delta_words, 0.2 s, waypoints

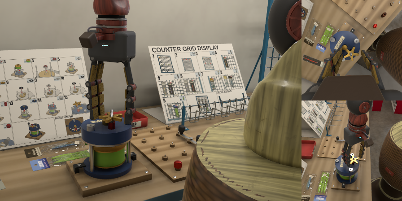R -81 215 647, 0 100 1, 92 1 -40, 68. Camera 385, 1 28 96, 100 -2 0

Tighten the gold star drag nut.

R up 1 away 1 ccw 28
